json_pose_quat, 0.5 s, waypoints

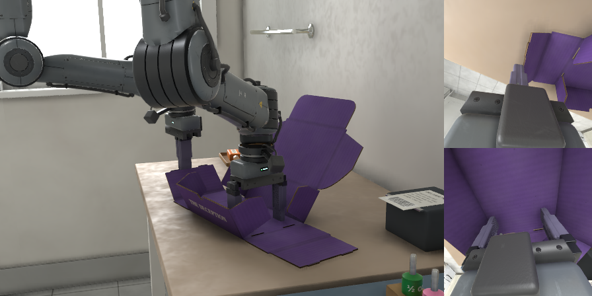R 327 -128 815, 0 -1 -100, 98 -17 0, 93. L 375 170 868, 4 2 -100, -17 -99 -3, 0. Base. Camera -390 -854 1182, 64 74 -21, 75 -66 -3
{"right": {"position": [0.327, -0.128, 0.815], "rotation": [0.002, 0.766, 0.643, -0.003], "gripper": 0.093}, "left": {"position": [0.375, 0.170, 0.868], "rotation": [0.011, -0.996, 0.085, -0.018], "gripper": 0.000}, "base": [0.000, 0.000, 0.000]}

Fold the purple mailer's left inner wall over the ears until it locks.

{"right": {"position": [0.326, -0.128, 0.802], "rotation": [-0.001, 0.766, 0.643, -0.001], "gripper": 0.094}, "left": {"position": [0.370, 0.137, 0.869], "rotation": [0.007, -0.996, 0.086, -0.018]}}
